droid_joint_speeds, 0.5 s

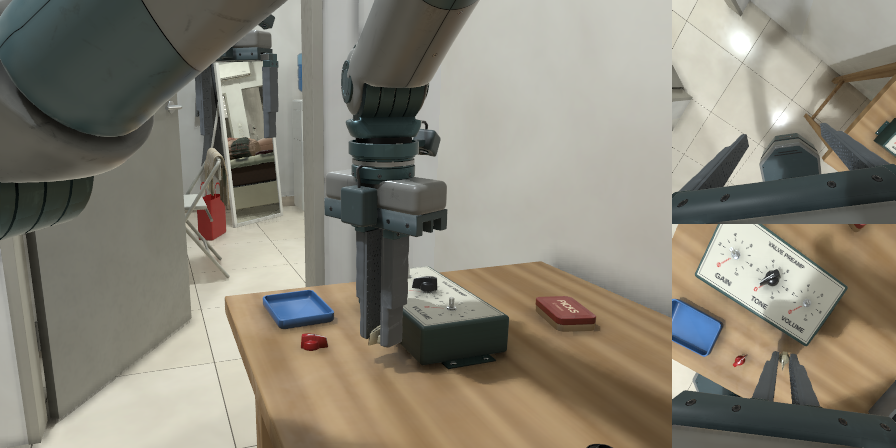R joints 2 123 -14 139 106 -59 60, 342 -443 822, 0 0 -100, -35 -94 0, 19. L joints 117 5 -98 65 117 -96 60, 651 -33 1003, 0 0 -100, 0 -100 0, 128. Torso joints 506. Camera -189 -660 1074, 87 44 -23, 45 -89 0

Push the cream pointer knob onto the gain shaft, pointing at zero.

[-0.29, 0.22, 0.34, -0.28, 0.34, 0.04, 0.49, 1.00, 0.00, 0.00, 0.00, -0.01, 0.00, 0.00, 0.00, 0.00, -0.001]
